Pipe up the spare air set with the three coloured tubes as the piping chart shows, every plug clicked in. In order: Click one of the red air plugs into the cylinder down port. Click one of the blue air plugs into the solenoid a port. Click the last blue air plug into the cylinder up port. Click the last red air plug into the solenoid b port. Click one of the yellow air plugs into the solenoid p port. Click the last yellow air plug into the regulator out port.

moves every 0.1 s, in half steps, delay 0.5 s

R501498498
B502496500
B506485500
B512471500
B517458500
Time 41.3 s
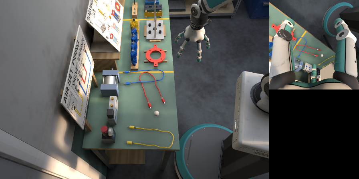C560 R566717441500600500471500404158t500410647i585472647m553573647r447573647l415472647e601580381

B520451500
B521449500
B519453500
B516461500
B511473500
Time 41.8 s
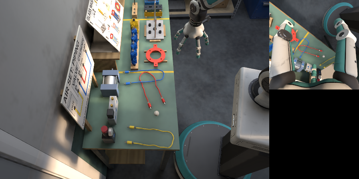C560 R565717449500600500471500404158t500410647i585472647m553573647r447573647l415472647e600580388

R503496492 B505487500
hold
hold
hold
hold
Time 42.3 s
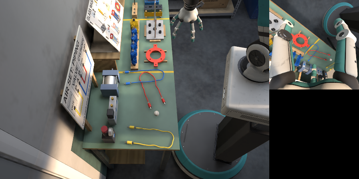C560 R563718477500600500471500404158t500410647i585472647m553573647r447573647l415472647e598580415

hold
hold
hold
hold
Rt500502499i497501500m498498500r502498500l503501500
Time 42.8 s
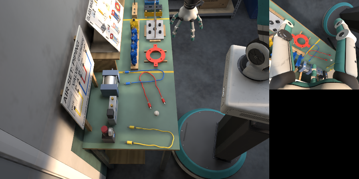C560 R563717478500600500471500404158t500410647i585472647m553573647r447573647l415472647e597580418

Rt500518505i481506505m488484505r512484505l519506505
Rt500533507i480507505m488483505r512483505l520507505
Rt500533506i480507504m488483504r512483504l520507504
Rt500533502i480507502m488483502r512483502l520507502
Rt500533498i480506501m488483501r512483501l520506501
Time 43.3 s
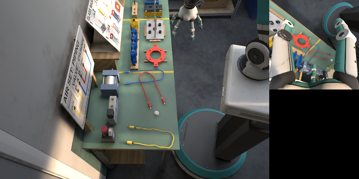C560 R563717478500600500471500404158t500410647i585472647m553573647r447573647l415472647e597580418

Rt500532495i480506500m488483500r512483500l520506500
Rt500527493i482506499m488483498r512483498l520506498
Ri483505498m489485497r512484497l518506497
Ri485505498m490486497r512484495l516505497
Ri486505498m491488498r512484495l514505498
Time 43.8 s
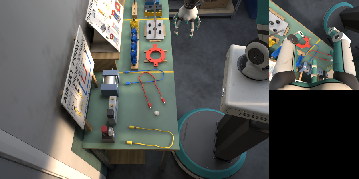C560 R563717478500600500471500404099t500452653i559481652m537550652r463550652l441481652e597580418

Ri487504498m492489498r511485493l513504498
Ri487504497m492489497r511485492l513504497
Ri488504497r510486491l509503498
Rr510487490
R504498498r509487489
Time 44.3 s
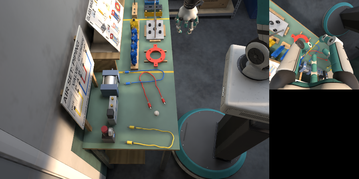C560 R563717478500600500471500404039t500484646i533489650m520527649r481526649l468490649e597580418

Rr509488488
Rr508489487
Rr508490486
Rr507490486
R495502497502506501500r506491485
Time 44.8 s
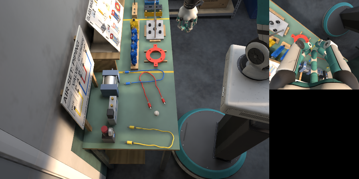C560 R563717478500600500471500404011t500484646i517495647m511515647r497505637l482494647e597580418

R487512494504514501500r505492485
R475522490507524500500r504495487
R464530485510534499500r502497489
R456536480512542503500r501499491
R449542473513548506500r500500493
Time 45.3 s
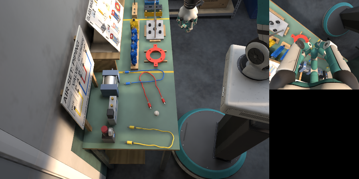C560 R563717478500600500470500405016t500484646i516495647m511515646r508489617l483494647e598580418

R443544467512552511500r500501493
R441544463510554517500
R445542460508554520500
R447540457504552522500
R449540454502552523500
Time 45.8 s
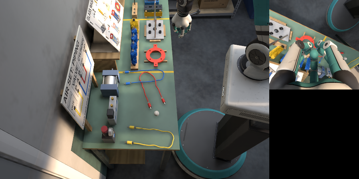C560 R553725475500600508443507418021t500484646i516495647m511515646r513482599l483494647e592582419

R453536452496552524500
R446532452495538528500
R424524456500510539500
R416518456503500543500
R441518451491514535500
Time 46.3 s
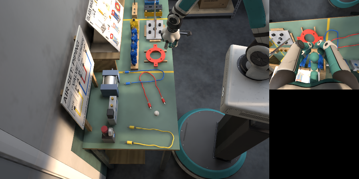C560 R537738465491598518410500456021t500484646i515495647m511515646r513483594l483494647e580587419

R470522448479530527500
R481524449473540523500
R484524446467544521500
R487524443461548522500
R492524440455550520500
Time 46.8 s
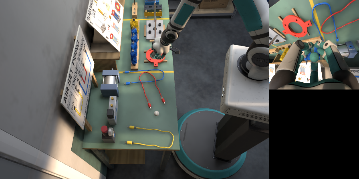C560 R517745452466592520407471476021t500484646i516495647m511515646r513483594l483494647e571592417

R496524437449552519500
R499522437446554516500
R504518437442556514500
R508516438437556511500
R514514440433556506500
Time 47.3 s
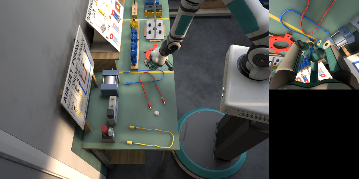C560 R511752437453588509416452525021t500484646i516495647m511515646r513483594l483494647e564598417

R517512439430556501500
R521508440426556499500
R522504442426556496500
R522500450431548492500
R520498456439540490500
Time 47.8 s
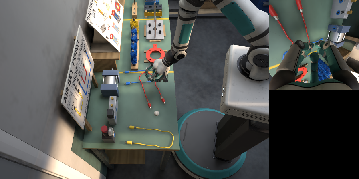C560 R511757419442581491450474583021t500484646i515495647m511515646r513483594l483494647e558604418

R518496466452532492500
R515496474463524494500
R511494481472516495500
R509496487479512495500
R506498492488506497500
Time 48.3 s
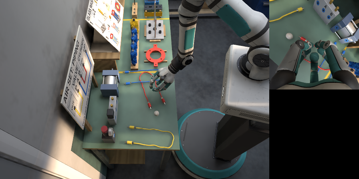C560 R516758403436571471497536593021t500484646i515495647m511515646r513483594l483494647e555612422

hold
R502498501
R502498501499500502500
hold
R502498501500500500500
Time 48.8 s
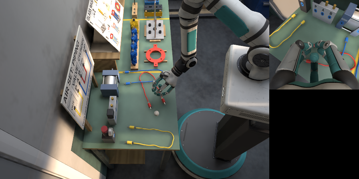C560 R518758396433565463516561578021t500484646i515495647m511515646r513483594l483494647e554615424

hold
hold
hold
R493506503500486500500
R487514506500472500500
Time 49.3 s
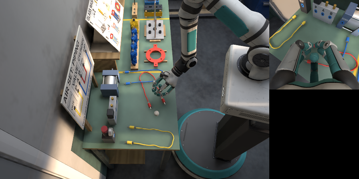C560 R518758396433564462516562577021t500484646i515495647m511515646r513483594l483494647e554616424

R482520509500456500500
R479522510500444500500
R478522512500438500500
R481520511500436500500
R482520509500434500500
R481520507500434500500
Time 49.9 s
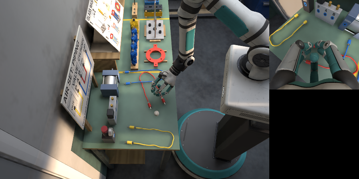C560 R517759396438564456508562578021t500484646i515495647m511515646r513483594l483494647e554617426

R479520505500436500500
R478520507501438498500
R480522508501440498500
R479522505500448500500
R483518503500464500500
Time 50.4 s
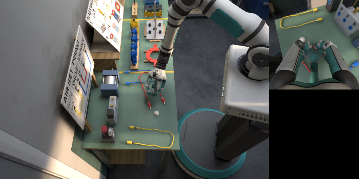C560 R511765399471564429464562570021t500484646i515495647m511515646r513483594l483494647e551626429

R488514504500480500500
R493508503500492500500
hold
hold
hold
